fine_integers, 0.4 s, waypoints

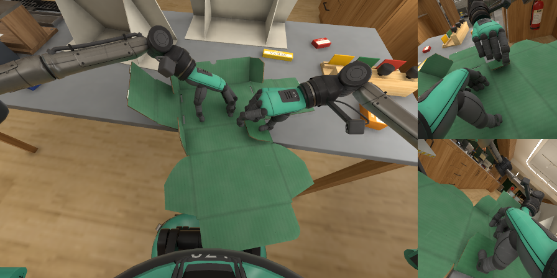R 410 -109 33, -5 45 -89, -11 88 46, 35, tips 16 12 111, 15 81 112, 6 44 74, -10 41 66, -21 39 60. L 464 -20 20, -37 -14 -92, -17 98 -8, 67, tips 19 -5 124, 21 -88 126, 4 -87 125, -10 -89 121, -27 -91 109. Base. Head 0 47. Camera 187 0 393, 46 0 -89, 0 -100 0
41021,-10909,3282,1831,-30236,-7280,3533,1552,1194,11129,1499,8085,11219,640,4367,7425,-980,4060,6607,-2107,3873,5982,46420,-2026,1957,2162,-27353,1604,6717,1860,-529,12413,2087,-8754,12559,414,-8738,12490,-1010,-8864,12074,-2747,-9067,10861,0,0,0,11,8188

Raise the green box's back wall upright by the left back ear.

41038,-15420,5524,2465,-31836,-3575,1554,1717,2449,10495,1747,6975,10580,640,4367,7325,-991,4071,6541,-2119,3918,5939,45976,-1947,147,2180,-27177,1650,6576,1509,-658,12472,2082,-8696,12557,405,-8691,12478,-1290,-8847,12168,-2732,-9095,10915,14,-4,-1,29,8180
